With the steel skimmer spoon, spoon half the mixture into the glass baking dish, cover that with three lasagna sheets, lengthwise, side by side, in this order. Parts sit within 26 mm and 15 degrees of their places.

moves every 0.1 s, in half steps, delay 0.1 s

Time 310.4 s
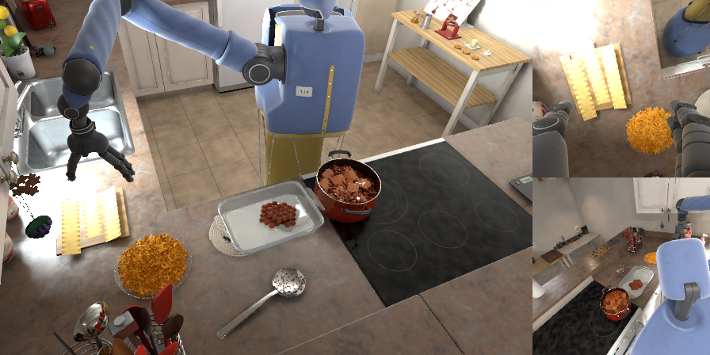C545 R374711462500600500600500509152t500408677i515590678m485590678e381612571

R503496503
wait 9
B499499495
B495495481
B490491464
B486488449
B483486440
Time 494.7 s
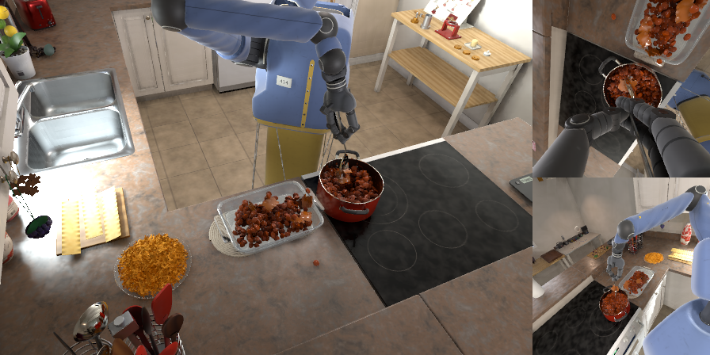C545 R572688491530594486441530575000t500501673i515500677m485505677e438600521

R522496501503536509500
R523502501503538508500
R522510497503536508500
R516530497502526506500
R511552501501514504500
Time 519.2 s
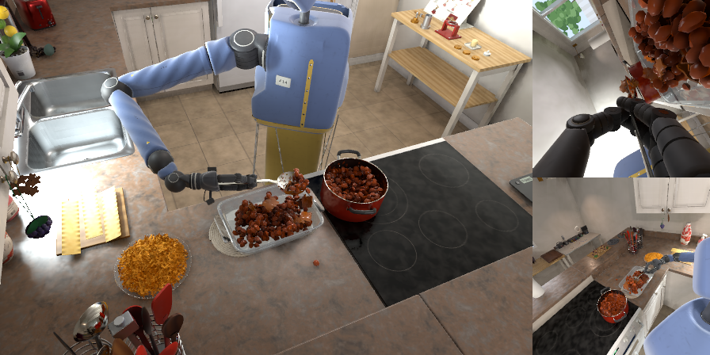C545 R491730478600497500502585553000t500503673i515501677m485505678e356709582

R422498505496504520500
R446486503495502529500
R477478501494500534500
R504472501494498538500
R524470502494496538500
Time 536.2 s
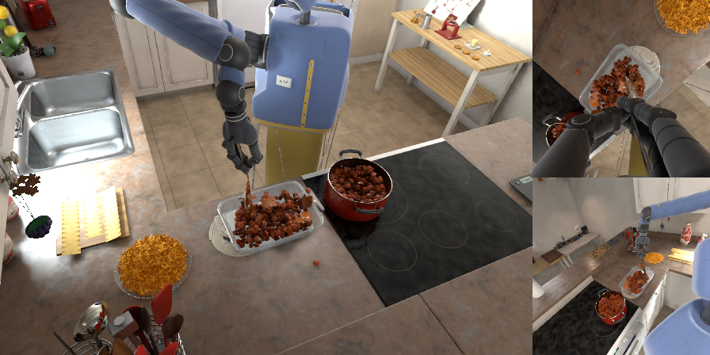C545 R494696463520598497415519549000t500503673i515501677m485505678e401603546

R580484532501490485500e490532482
R583484533501490483500
R580484532501490483500
R580484530501492485500
R580486532501492485500
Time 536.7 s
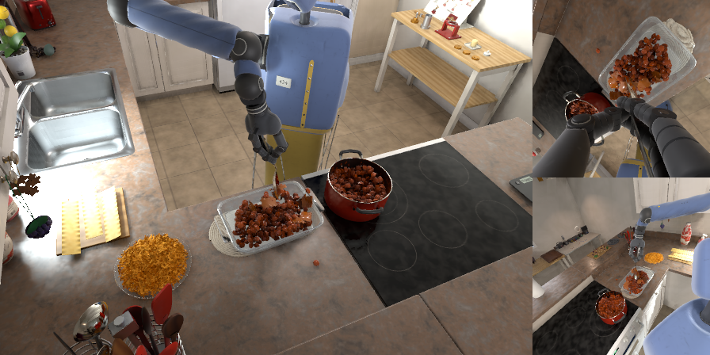C545 R515692471533594500415530542000t500503673i515501677m485505678e401608542

R582488531501490483500
R582488529501490483500
R584492529501492485500e509524471
R588498529502492487500e516522467
R592504530501494489500e523524463
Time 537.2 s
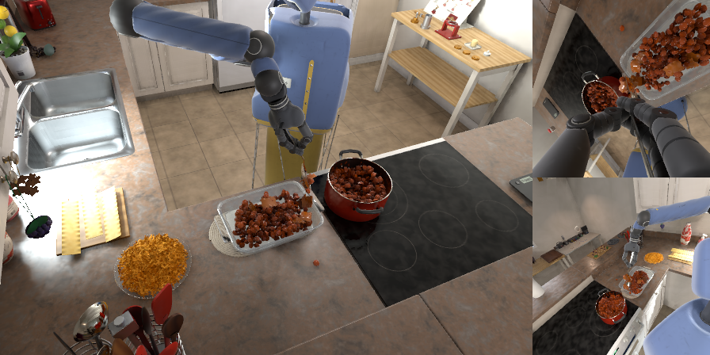C545 R536689479545589504416541536000t500503673i515501677m485505678e404613535

R595512531501496489500e528526459
R596514533501496489500
R594514534501496491500
R595516531501496491500
R588520529501496491500
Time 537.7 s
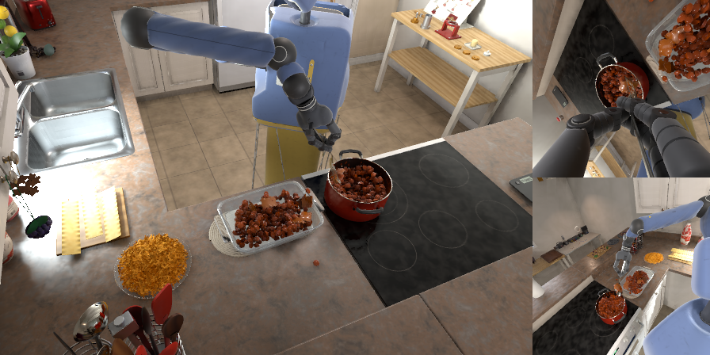C545 R561692487552585507418547532000t500503673i515501677m485505678e414617523

R556542521500496487500
R517564513499498485500e473570482
R482580502501500485500e447584495
R465582497503500484500e436590503
R458582495502500487500
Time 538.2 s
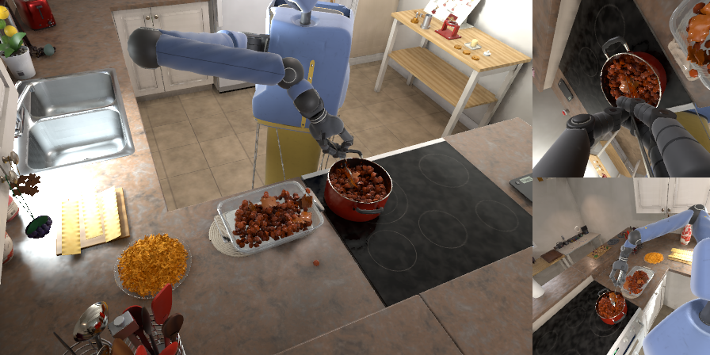C545 R572706491559580509422555530000t500503673i515501677m485505678e415630516

R458572495501500489500
R456546496502500493500
R454518495501500496500
R454506495
R456504494
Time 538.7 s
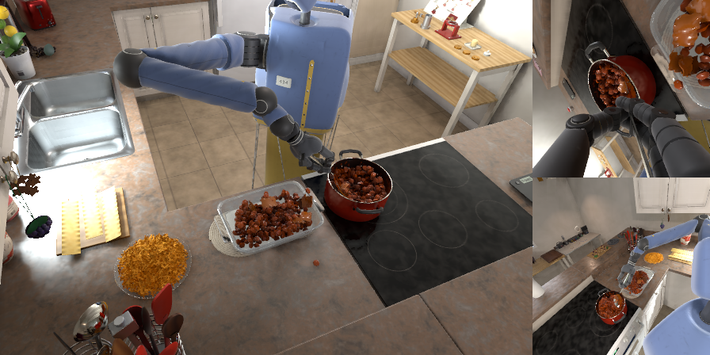C545 R560720489568573510428563531000t500502673i515500677m485504677e400648520

R460504495
R462504494e487476519
R463502496
R467500496
R467500496
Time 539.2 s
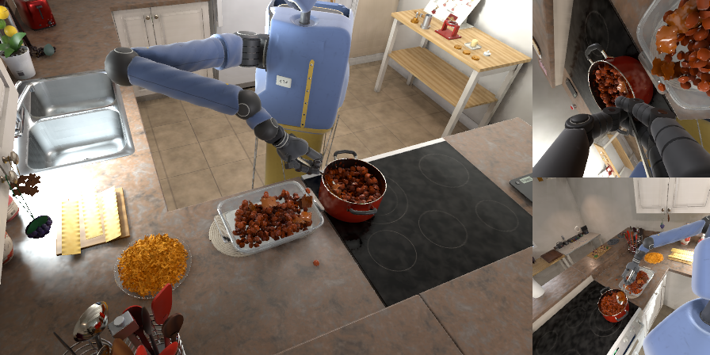C545 R550721488570571510430565531000t500501673i515499677m485503677e391650527

R472500497
R489498499
R511492502498500513500
R532476502498498518500
R549456502494494521500
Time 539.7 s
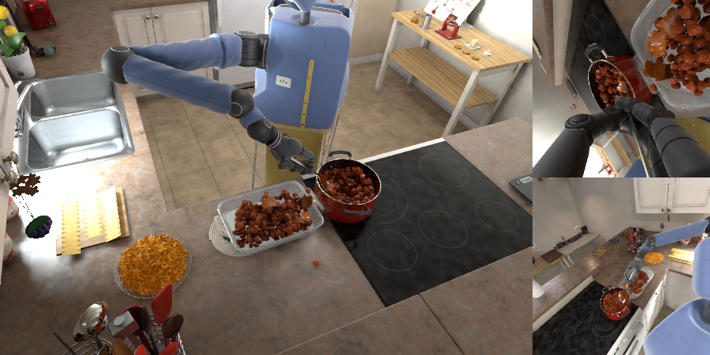C545 R546720487570571510430564531000t500501673i515499677m485503677e389650530

R558428502493488528500
R559406499491484535500e613362466
R559398501489482535500e624350481
R558400502490482533500e625360494
R547416503493484528500e611384503
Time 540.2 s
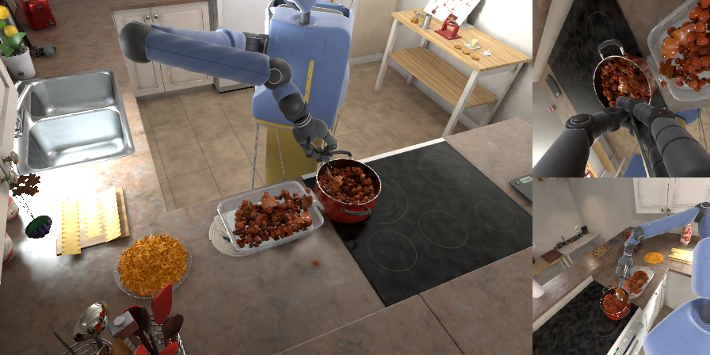C545 R559702487550586512414548519000t500502673i515500677m485504678e414622521

R537438504494488521500e587414508
R522466503496492512500e549452507
R509486501e515486501
Re499502498
hold
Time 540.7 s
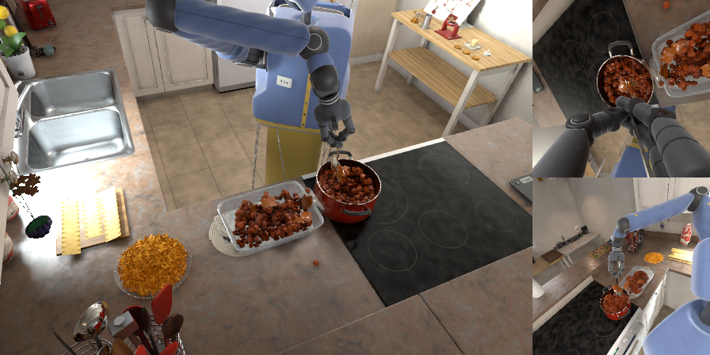C545 R566689487535593512407535509000t500502673i515500677m485504678e433602522

hold
R505498503500500500500
R507498502
R520510495497498510500
R537524490492496520500
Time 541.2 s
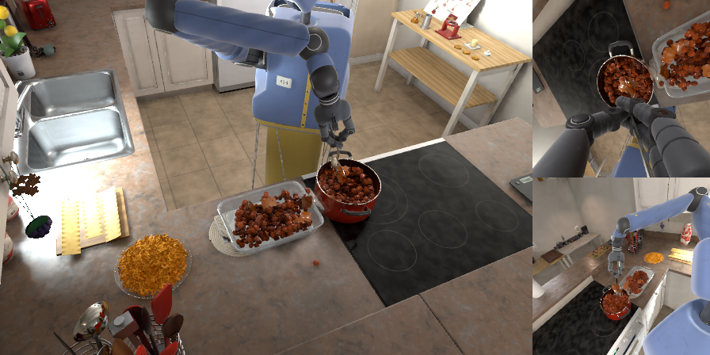C545 R566689487536593512407535509000t500502673i515500677m485504678e433603522

R549540488489496525500e611458486
R547550488491496524500e607470485
R525558492494498515500e563500481
R503562495499500503500e508532474
R486564496501502491500e464554470
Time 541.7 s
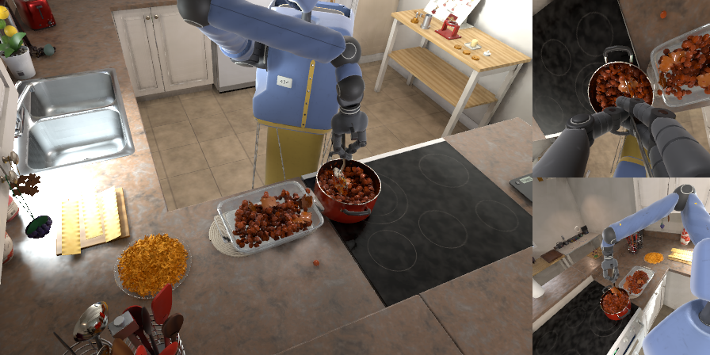C545 R575701484518598507402518504000t500502673i515500677m485504678e457596518

R485558499503504484500
R484552503507508478500
R485548505510510473500
R484542508511510469500
R482536508510510467500
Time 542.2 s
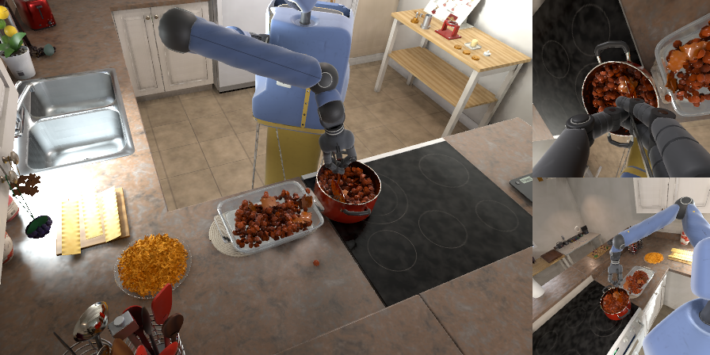C545 R571717483536593511407535511000t500502673i515500677m485504678e435619510

R482532508511510465500
R484536514511508465500
R486540515511508463500
R491542516511508463500e401626525
R495540516511506465500
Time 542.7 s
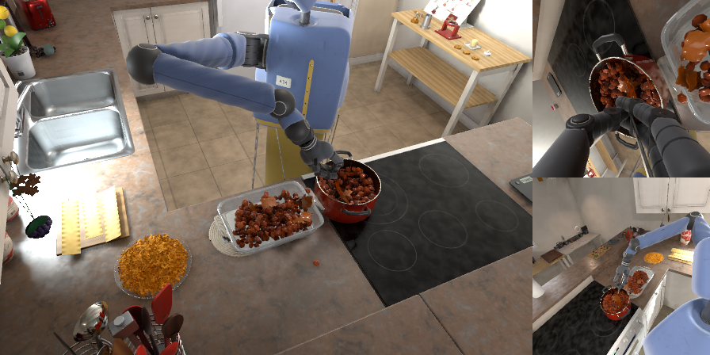C545 R566724485561578514421558521000t500502673i515500677m485504678e412642513

R498528513509504465500
R504512511508502468500
R509500508507500472500m500482490
R515490506507500472500
R514488504507500472500
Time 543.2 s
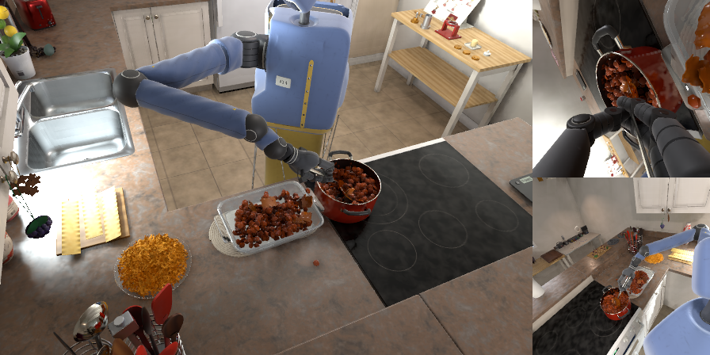C545 R565729487580558516440574529000t500503673i515502677m485506678e397665519

R501490502507498466500i500481490
R489494499507498459500
R471502495509500457500e446608552
R459504491511500458500
R454508490511500458500
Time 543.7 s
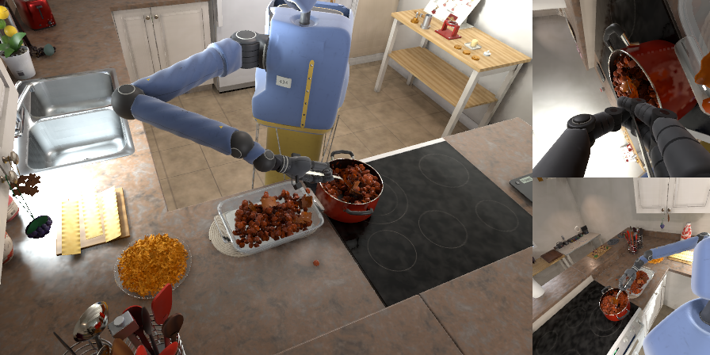C545 R563728487591536519460586533000t500504672i515502677m485506677e388684526

R454510490509502459500
R459504493507502459500
R464498493508500461500
R472492493508500468500
R480486496506500475500
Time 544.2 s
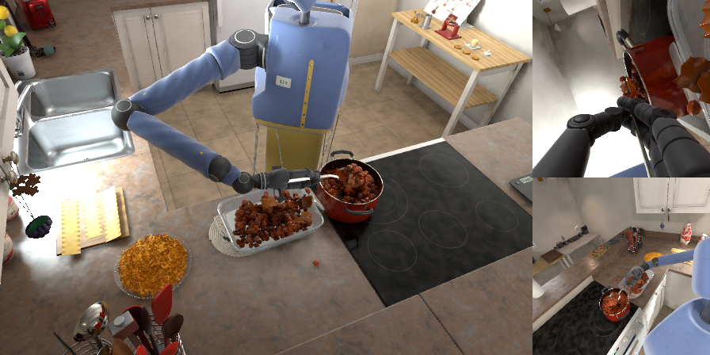C545 R550728484598501520490591540000t500504673i515502677m485506677e379708540

R489486499503500484500
hold
hold
R504498501
hold
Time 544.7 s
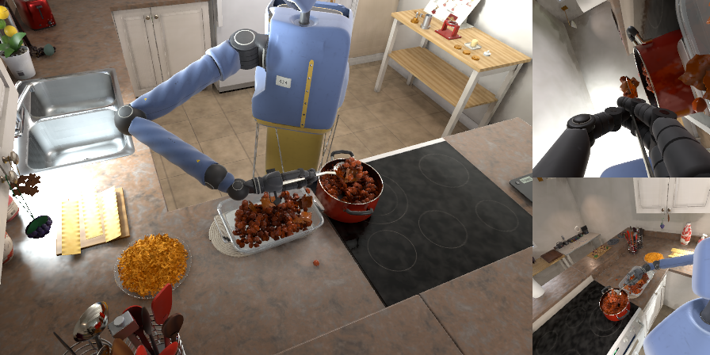C545 R547726483597490520501591542000t500504673i515502677m485506677e378715543

hold
hold
R503496501
hold
hold
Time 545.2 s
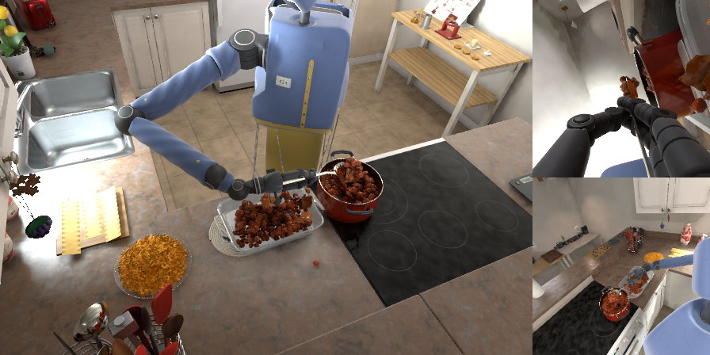C545 R547726483597490520501591542000t500504673i515502677m485506677e378715543

hold
R478498499504504499500
R451498493506506500500
R424496488510508499500e459496558
R408496485513510500500e454492569
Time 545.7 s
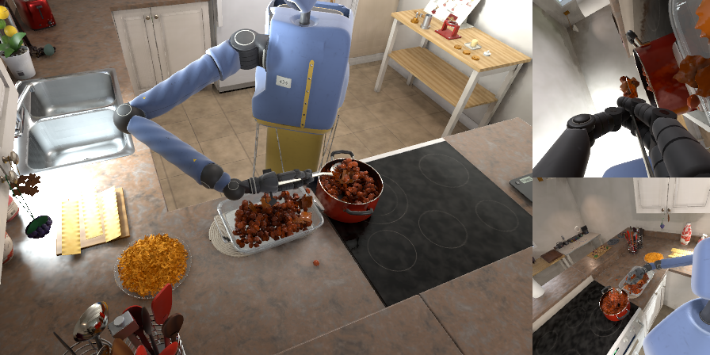C545 R542726482598490518502590544000t500504673i515502677m485506677e375715548

R399498483513512500500e452494577
R397498482513512500500e453492579
R396500487510510503500e459486573
R397502490506508504500e461476570
R401506494501508508500
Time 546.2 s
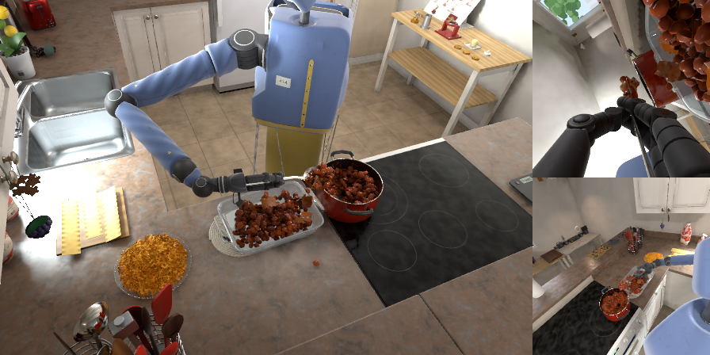C545 R512727477599491506505584553000t500504673i515502677m485506677e361709570

R402512497498506511500
R403512499498504513500
R407510500496504514500
R423502498494504521500
R446490497493502528500
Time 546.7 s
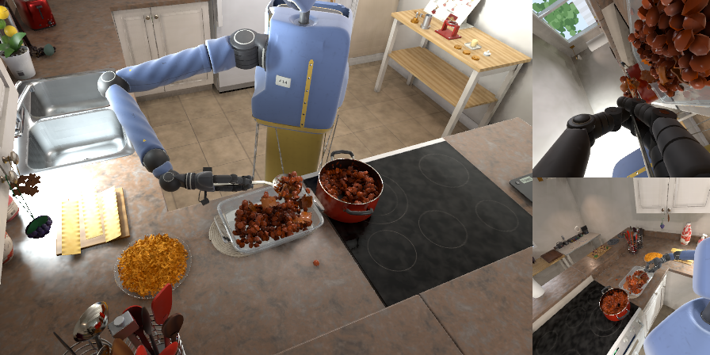C545 R488730476600501500499585552000t500504673i515502677m485506677e354701583

R478478499493498534500
R503474501494498538500
R522472503494496538500
R531470504494496538500e509428465
R535470505494496538500
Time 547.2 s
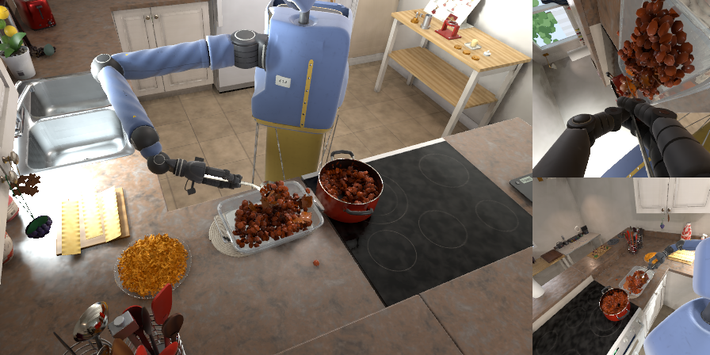C545 R482726476594533499471584546000t500504673i515502677m485506677e353680581

R540468505494496538500
R541464503496496537500
R547456503496498539500
R551456502498498539500
R556456502498498539500e551410428
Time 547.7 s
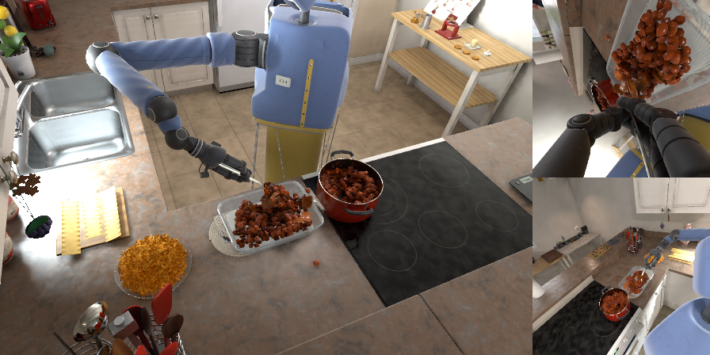C545 R491720477579561499445572542000t500504673i515502677m485506677e359665570

R558460503498498539500e560404427
R558462503498498539500e569406424
R560468503500498538500e579408421
R565472503500498538500e591404420
R567478505498498539500e603404423
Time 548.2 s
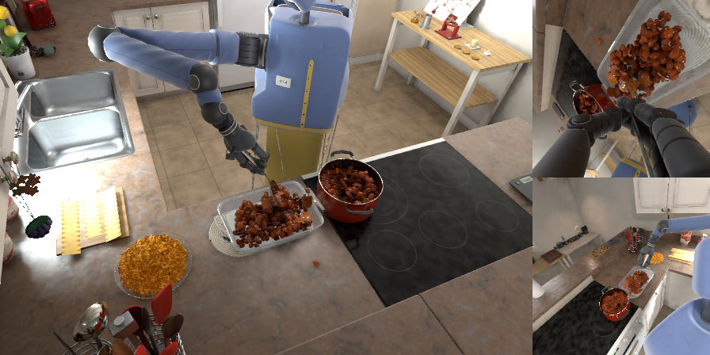C545 R506710477551586499421547540000t500504673i515502677m485505677e381635545

R567482505498498539500e614406425
R566488503500500538500e623414427
R565492503500500536500e622420437
R553496505499498528500e605434456
R537498504499498522500e581444477
